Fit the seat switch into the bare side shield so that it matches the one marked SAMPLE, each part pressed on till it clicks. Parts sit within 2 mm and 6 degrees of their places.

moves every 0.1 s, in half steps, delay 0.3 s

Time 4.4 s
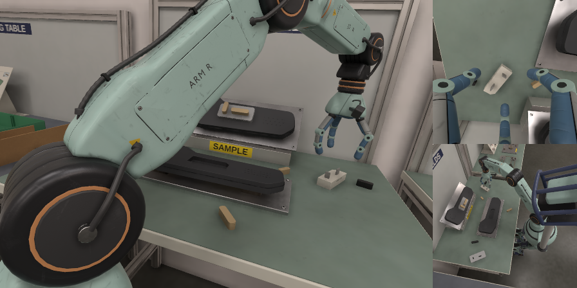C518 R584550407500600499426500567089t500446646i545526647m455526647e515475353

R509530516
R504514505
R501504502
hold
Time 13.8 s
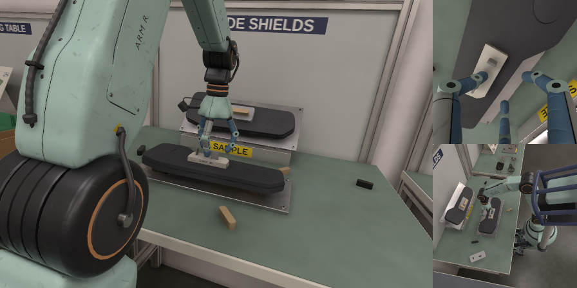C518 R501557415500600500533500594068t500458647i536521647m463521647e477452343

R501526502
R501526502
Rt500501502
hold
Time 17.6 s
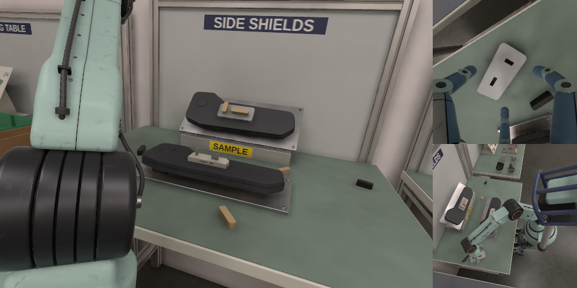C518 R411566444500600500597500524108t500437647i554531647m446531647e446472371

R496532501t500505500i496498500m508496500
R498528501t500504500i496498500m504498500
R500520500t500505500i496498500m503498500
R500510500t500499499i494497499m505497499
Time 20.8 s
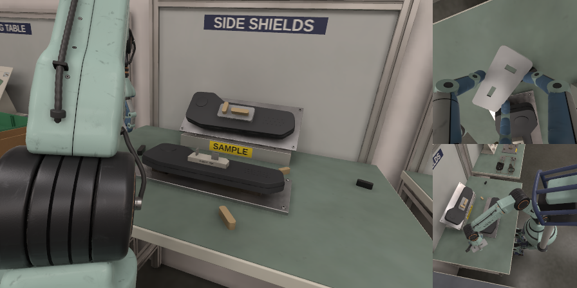C518 R429551436499600500590500544070t500454647i535522646m465522646e455461360

R597468461499470498500
R599484461499470498500
R599498461497468499500
R599510461497468499500
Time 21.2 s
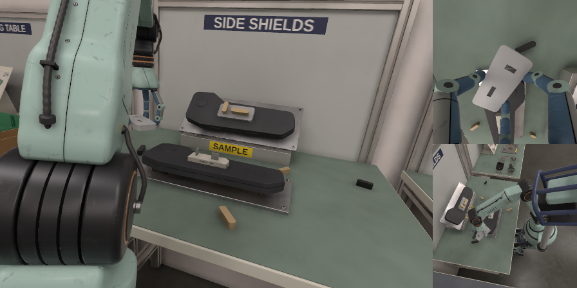C518 R450543428500600499577501563070t500454647i535522646m465522646e464454348

R601518460497468499500
R601520460499468498500
R601520460499468498500
R595520462499470498500
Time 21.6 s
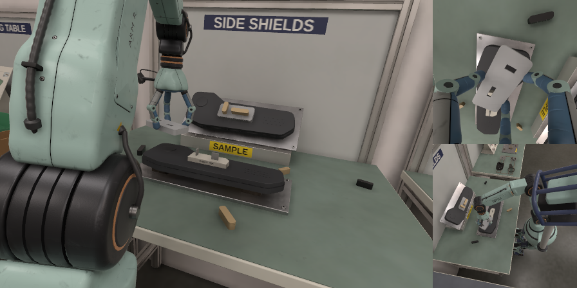C518 R472543419500600499560501580070t500454647i535522646m465522646e469450339

R584524467499474498500
R562528476499480498500
R538532486497488499500
R517526495
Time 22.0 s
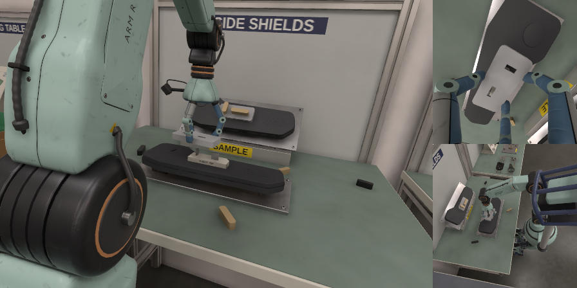C518 R493547410500600499540501592070t500454647i535522646m465522646e472449334

R506518498
hold
R498504501
hold
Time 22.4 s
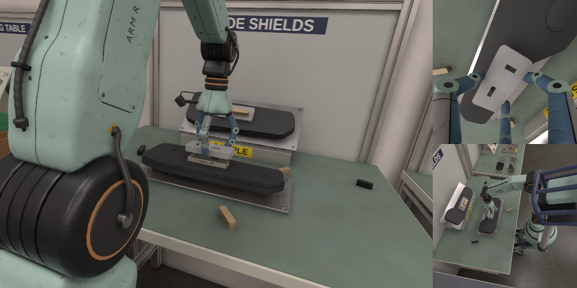C518 R500553407500600498533502594070t500454647i535522646m465522646e474449336

R500500500
hold
R500500500
R500502500
R500504500
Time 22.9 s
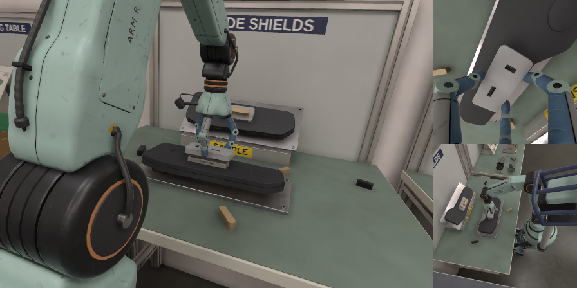C518 R500554407501600498533502594070t500454647i535522646m465522646e474450336

R500508500
R500510500
R500512500
R500516500
R500518500
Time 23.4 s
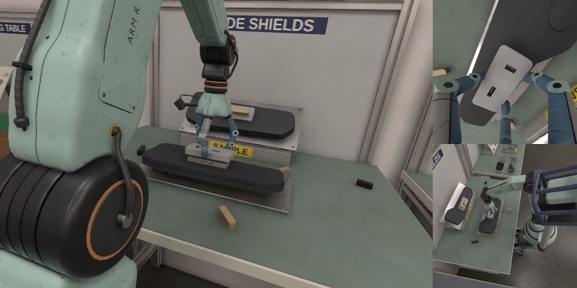C518 R500555407501600498533502594070t500454647i535522646m465522646e475450337

R500516500
R500512500
R500506500
hold
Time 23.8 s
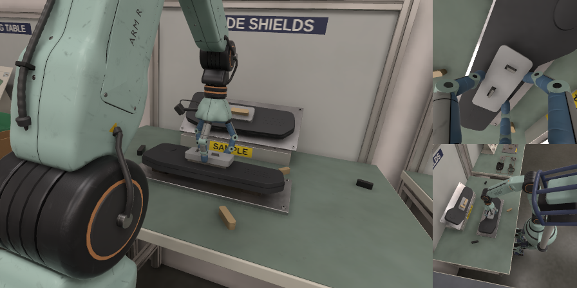C518 R500558407501600498533502594070t500454647i535522646m465522646e475450338

hold
R500502500t500503500i498498500m502498500
Rt500499500i500499500m500499500
Rt500498500i502501500m498501500
Rt500496500i504502500m496502500
Rt500492500i510505500m490505500
Rt500495500
Rt500499500i506502500m494502500
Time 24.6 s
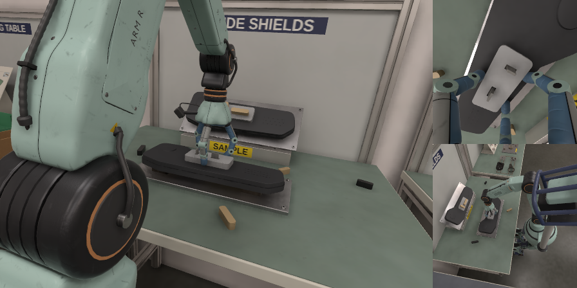C518 R500560407501600498533502594072t500452647i536522646m465522646e475451339

Rt500501500
R500496500
R500492500
R502484506
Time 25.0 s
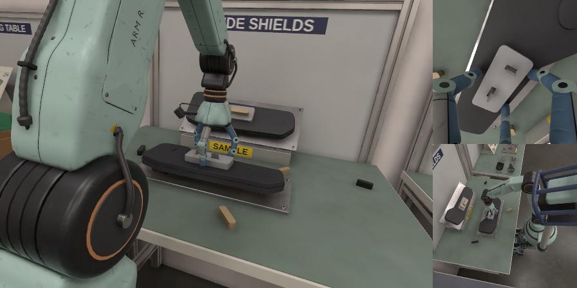C518 R500560407501600498533502594088t500447647i545527646m456527646e475451339

R503476516503500501500
R505480530
R509490548
R509504548502500499500
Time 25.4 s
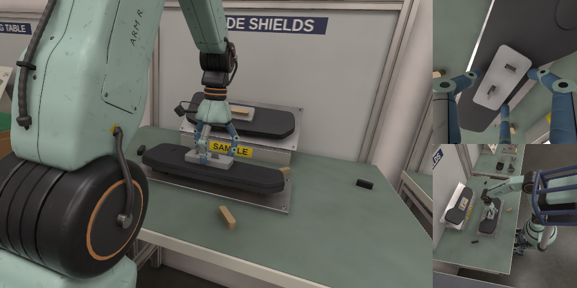C518 R500558408501600498533502594088t500447647i545526646m455526646e475450339

R505514530
R504518511
R501520504
R501526502t500502500
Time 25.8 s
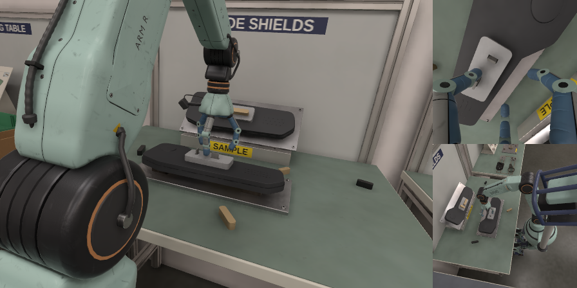C518 R502556416500600499533501594088t500447647i545526646m455526646e477453344

R500528500
R500528500t500503501
Rt500504502
R500526500
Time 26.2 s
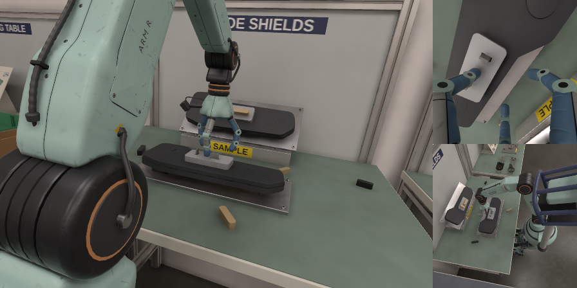C518 R502557418500600498533502594090t500445646i545526646m455526646e478454346

hold
Rt500504502
R500518500t500514501i489494500m510494500
R500508500
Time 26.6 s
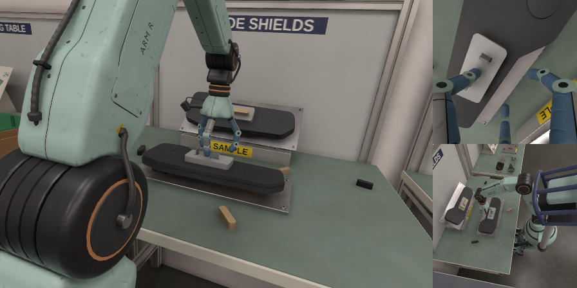C518 R502558418499600496533505594089t500446645i545526646m455526646e478455348

R503486501i490494500m510494500
R504456505510498497500t500512500i491494500m509494500
R511438503506486500500t500511500i496498500m504497500
R526438502504468501500t500505500i496498500m504497500
R544452507502448499500t500505500i498499500
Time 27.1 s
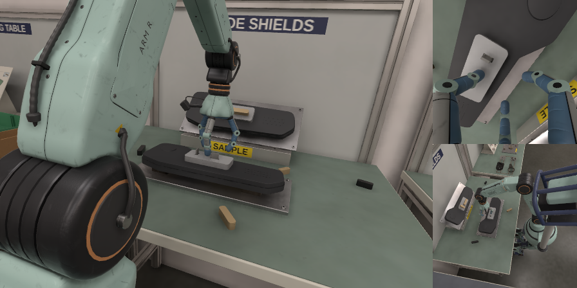C518 R502557417500600497533503594068t500456647i535521646m464521646e478454346

R560468511502430499500t500502499i496498499m504498499
R568478510500420500500t500506498i492495498m508496498
R573478511500416500500t500502500i499499500m502499500
R573482513502414499500t500504499i496498499m504497499
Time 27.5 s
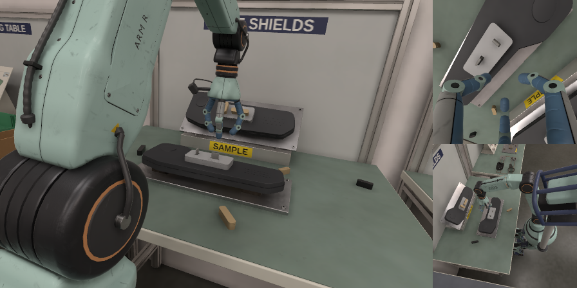C518 R508544419500600500510500600053t500465647i530518646m470517646e478452342

R573488513502414499500t500498501i503502501m497502501
R574504510499414498500i503502501m497502501
R573524511499414498500
R573544511502414499500
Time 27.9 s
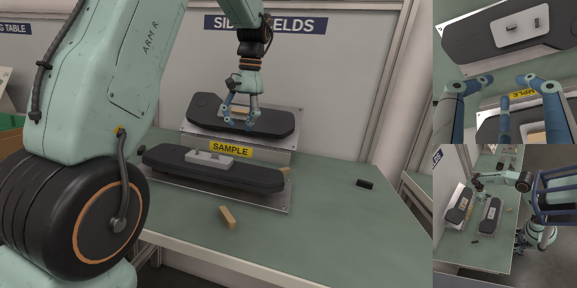C518 R523539421499600500450499587043t500469646i525515645m475514646e483455347

R573558511502416499500
R573566511501414497500
R571566513501414497500
R566564511502420499500
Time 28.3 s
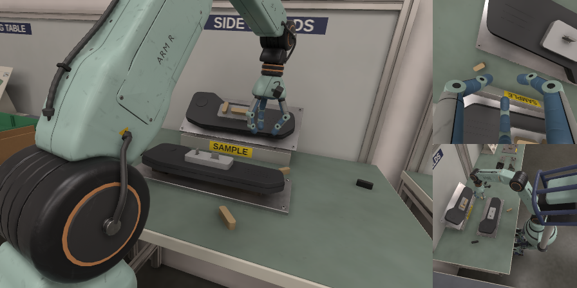C518 R539544423499600500408499539049t500467646i528517646m472516646e491462353

R559562509502430499500
R544552507501448497500
R525536505501470497500
R511520501502486499500
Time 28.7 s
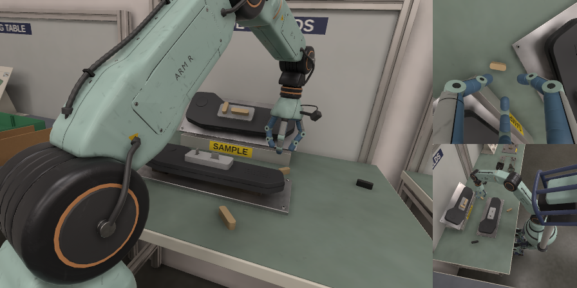C518 R554558426499600499403499477049t500467646i528517646m472516646e502472361

hold
hold
hold
hold
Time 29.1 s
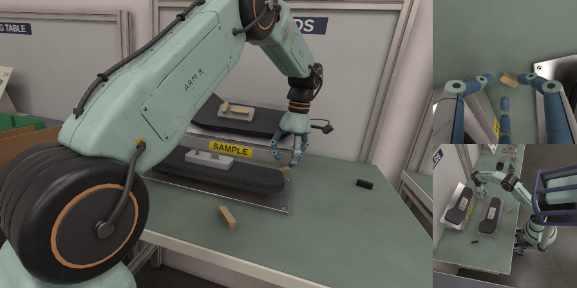C518 R561566427500600500412500452049t500467646i528517646m472516646e507478364

hold
R501508502t500511500i491494500m510494500
R499516503
R498526501500498500500t500512500i490494500m510494500
R500532500t500507500i493496500m504498500
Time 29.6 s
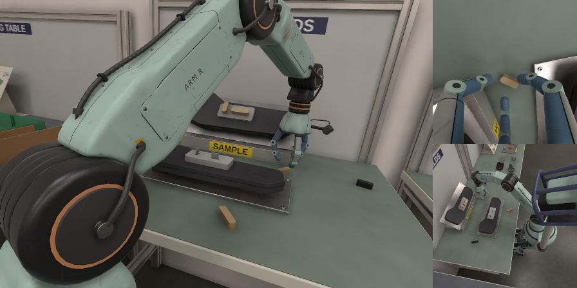C518 R561566426500600500412500452048t500468646i528516646m472516646e507477364

R500528500t500503499i496498498m505497498
R500518500t500504500i497498500m504498500
R500508500t500501499i498499499m502499499
Rt500504498i495497498m505497498
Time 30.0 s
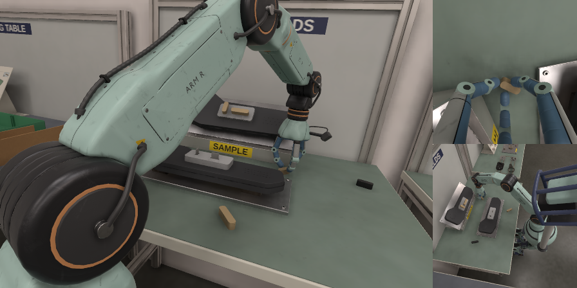C518 R561572427500600500413500451023t500482646i517510646m482510647e507479365

Rt500506497i491495495m508495495
Rt500506498i491495496m509495496
Rm508496496
Rt500505498
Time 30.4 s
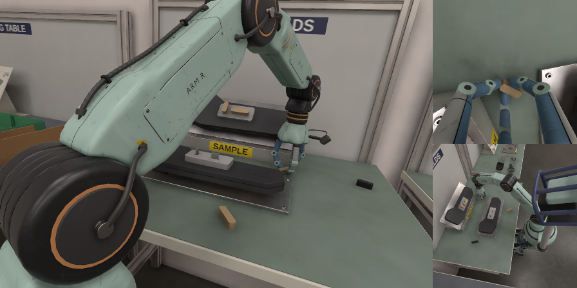C518 R561574427500600500413500451016t500484645i515508645m486508645e508480365

hold
hold
R500470500
R500442500
R500430500
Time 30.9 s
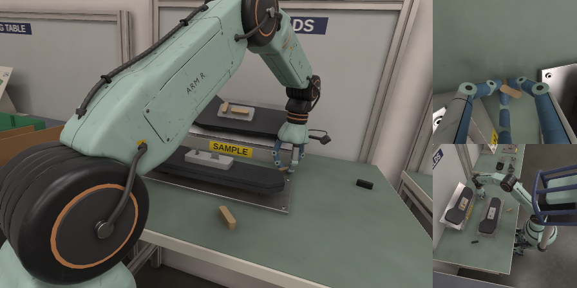C518 R561574427500600500413500451014t500485645i514507645m486507645e508480365

R500438500
R500460500
R500486500
hold
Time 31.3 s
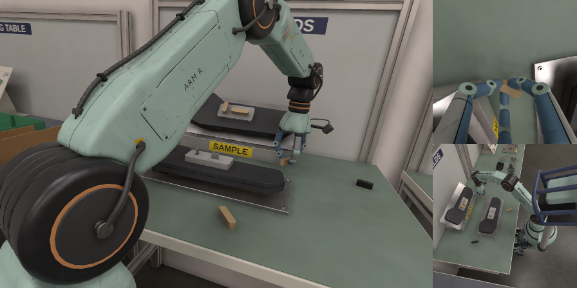C518 R561564427500600500413500451014t500485645i514507645m486507645e506477363

hold
R486494496498512501500
R470484491498530501500
R445470484500552500500
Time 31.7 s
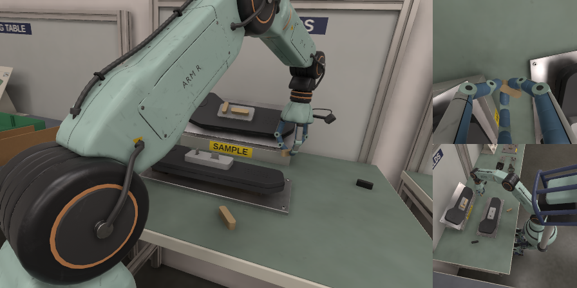C518 R561558427500600500413500451014t500485645i514507645m486507645e506476362

R423458476500572500500
R411450471500584500500
R407450470498590501500i491497496m508498496
R407452470498592501500
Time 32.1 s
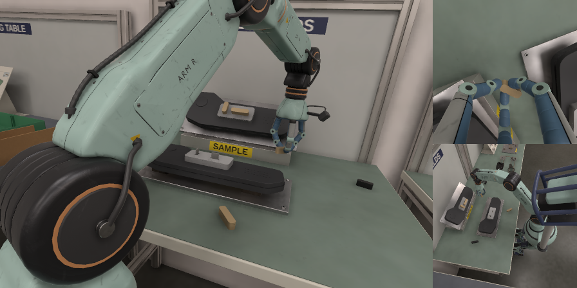C518 R555555425500600500404500472014t500485645i514507645m486507645e501470360

R406456473498592501500
R408472472499590503500
R407490470499590503500
R407506470499590503500
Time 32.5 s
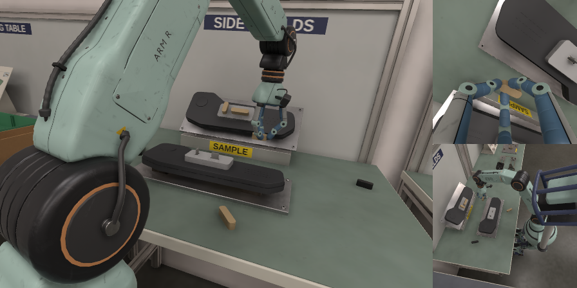C518 R535545419501600500407501536014t500486645i514507645m486508645e488458349

R405518471499590503500
R405522471499590503500
R409524472499590503500
R421524475499578503500
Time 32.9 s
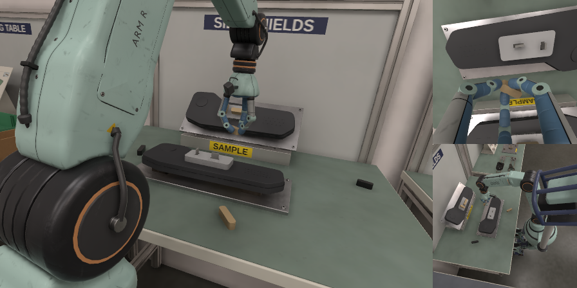C518 R515542412501600500451500587014t500486645i514508645m486508645e478451338

R435524480501564502500
R460520487501540502500i491497496
R482514495501518502500
R496508499498506501500
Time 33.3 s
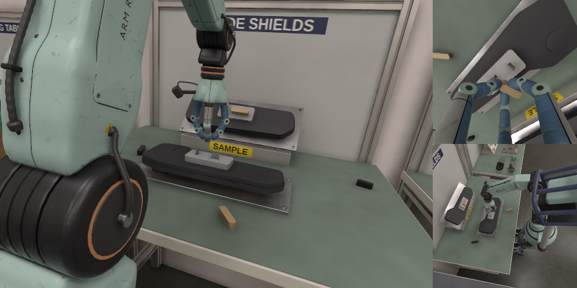C518 R495547406500600500512500599014t500486645i514508645m486508645e472448331

R498504501
hold
hold
hold
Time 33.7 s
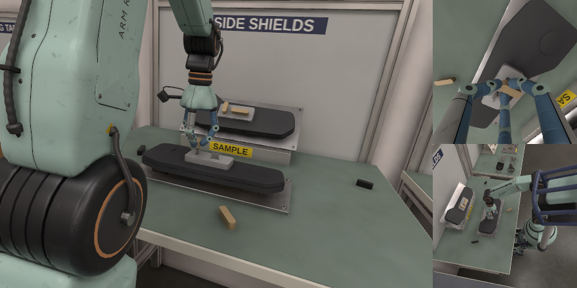C518 R490550405500600500531500595014t500486645i513508645m486508645e471447330

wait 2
R500502500
R500504500502500499500m508497497
R500506500
R500506500
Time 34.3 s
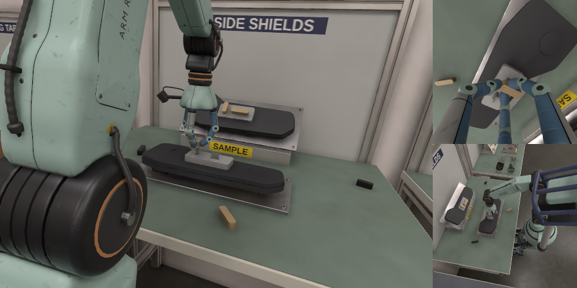C518 R489550405500600500531500595014t500486645i513508645m486508645e471447330

R500508500m509497496
R500510500
R500510500
R500510500
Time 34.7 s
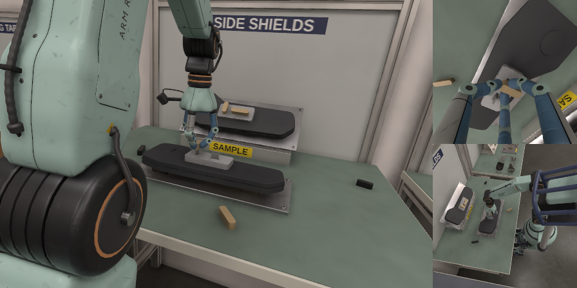C518 R489552405500600501531499595014t500486645i513508645m486508645e471447330

hold
R500502500
hold
Ri491497496
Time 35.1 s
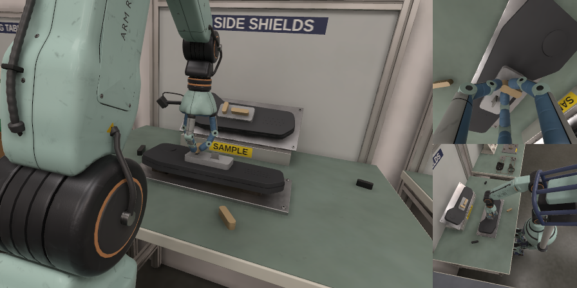C518 R489554405500600501531499595014t500486645i513508645m486508645e472448331

Rt500507496i488496494m511496494
R500504500t500513493i481491489m519491489
R500506500t500516491i477489485m523489485
R500508500i477489484
R501510502
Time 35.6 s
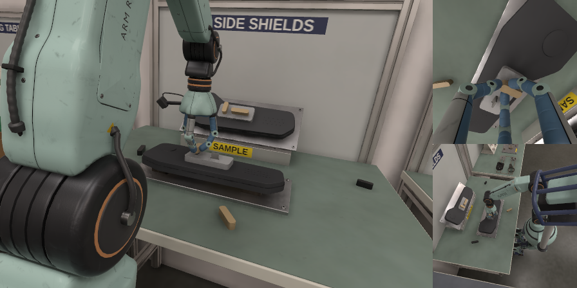C518 R489554405500600501531499595014t500486645i513508645m486508645e472448331

R501512502i477489485
R501514502i477490486
R501516502
R501518502
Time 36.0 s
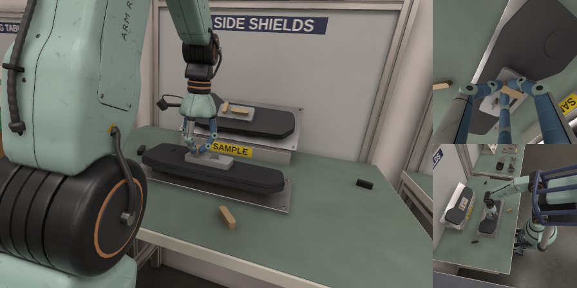C518 R489555405500600500531499595011t500488644i513507644m487507644e472448332

Ri479489486m521489486
hold
hold
R503510501t500512494i483492490m518492490
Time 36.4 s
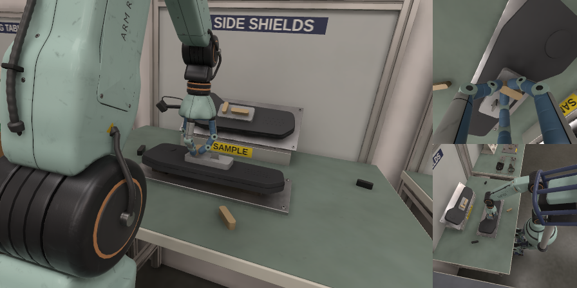C518 R489556405500600501531499595011t500488644i513506644m487506644e472448332

R503502501t500510495i485493492m515493492
R501496502t500508496i487494494m512494494
R501492502t500507497i488495495m511495495
Rt500506497i489496495m510496495
R500496500i490496495m510496495
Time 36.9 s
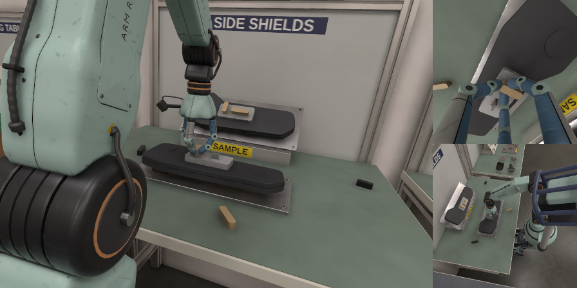C518 R489556405500600501531499595012t500487644i513506644m487506644e472448332

Rt500506497m509496495
Ri491496495
Rt500504498i493497497m507497497
R500498500t500501499i498499499m502499499
Rt500499500i501500500m499500500
R502488499t500497500i503502500m498502500
R503472495500502500500t500495500i504503500m496502500
R510458480500512500500t500481501i515510501m485509501
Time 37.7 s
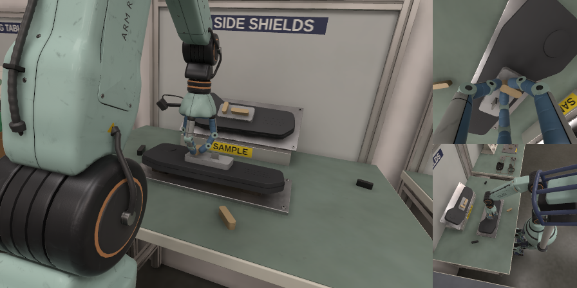C518 R489555405500600501531499595015t500485645i514507645m486507645e472448332

R520452462500522500500m486509501
R529454439500534500500
R539462423498544501500i504503500m495504500
R543478417498548501500
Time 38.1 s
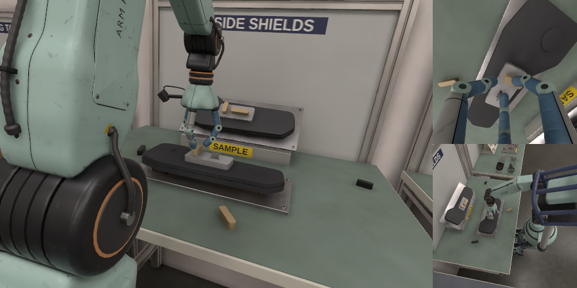C518 R491548402500600501537499593038t500472646i524513646m477512646e471447328

R543496415498548501500
R538524421497544499500
R536550428497540499500
R537568432497540499500
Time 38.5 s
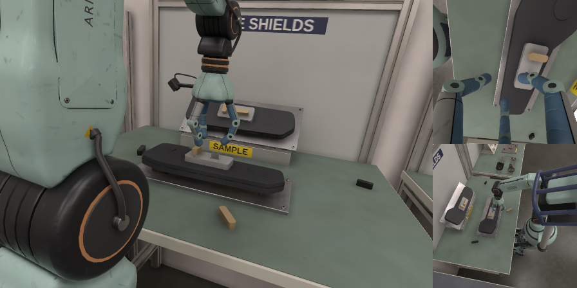C518 R499541385500600501565499576054t500465646i530517646m469517646e466444314

R535574432497540499500
R531572438497534499500
R526566450499528498500
R517548467499518498500
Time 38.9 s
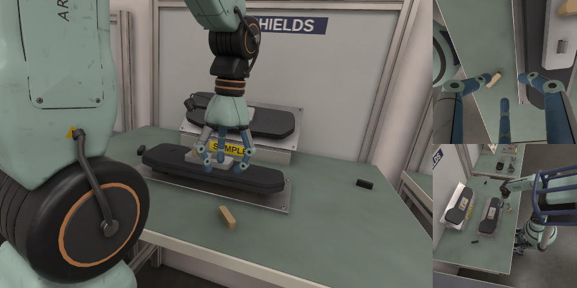C518 R507553369500600500585500552054t500465646i530517646m469518646e462444311

R507530483499510498500
R502514493
hold
hold
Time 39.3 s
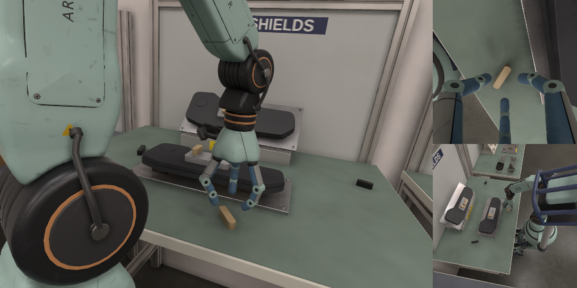C518 R512565360500600500593500536054t500465646i530517646m469518646e464444316

R500500500
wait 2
R500508500t500511500i490495500m510495500
R500516500
R500526500500498500500t500511500i490494500m510494500
R499530498t500501500i499499500m501499500
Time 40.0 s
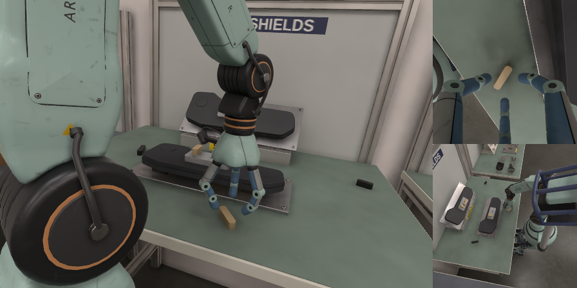C518 R512566360501600500594499535054t500465646i530517646m469518646e464444317

R500526500t500504499i495497498m505497498
R500518500t500504500i496498500m504498500
R500510500m503498501
Ri498499501m502499501
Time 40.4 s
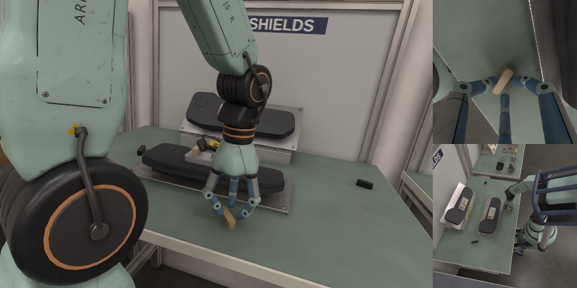C518 R512571359500600500593500536031t500477646i520512647m479512646e468445320

Rt500501499i498499499m501499499
Rt500504498i495497497m505497497
Rt500507497i491494495m509495495
hold
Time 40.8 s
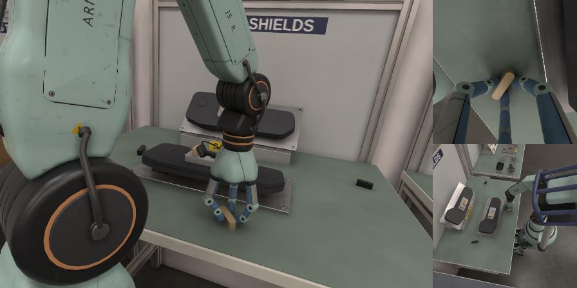C518 R512574360500600500593500536024t500480646i517510647m482510647e469445322

Rt500508497m505496498
Rt500509496i497495498m502496499
R500496500t500507497i496496497m503496498
R500472500t500506498i497496498m503496498
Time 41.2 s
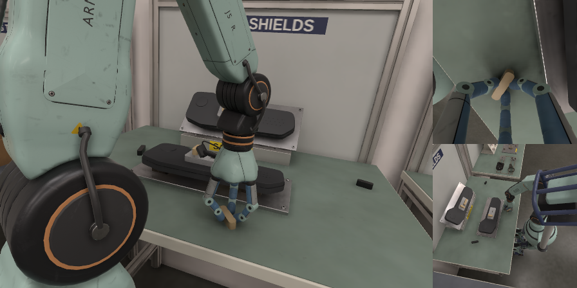C518 R512574360501600500593499536017t500481646i512509644m488509644e469445322

R500444500m502497499
R500432500t500505498i498496499m501497499
R500436500i499497499
R500460500m501498499
